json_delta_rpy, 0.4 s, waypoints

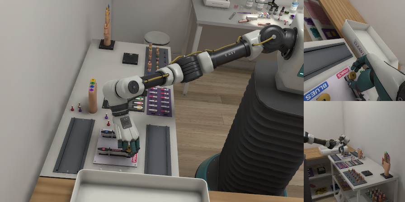R 459 -604 55, 0 1 -100, 75 66 1, 30, tips 14 24 125, 24 69 126, 7 69 125, -10 40 62, -22 39 57. Base. Camera 1151 -446 854, -77 -11 -63, -23 97 11

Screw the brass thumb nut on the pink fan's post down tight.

{"arm": {"position": {"x": -1.2, "y": -0.9, "z": 0.2}, "rotation": {"roll": -0.4, "pitch": 0.3, "yaw": 0.2}, "thumb": {"thumb_x": -0.2, "thumb_y": -0.8, "thumb_z": 0.0}, "index": {"index_x": 0.0, "index_y": -0.1, "index_z": 0.0}, "middle": {"middle_x": -0.3, "middle_y": 0.4, "middle_z": 0.0}, "ring": {"ring_x": 0.0, "ring_y": 0.0, "ring_z": 3.3}, "little": {"little_x": 0.2, "little_y": 0.1, "little_z": 0.7}}, "base": {"forward": -0.6, "left": -0.5, "turn_left": 0.0}}
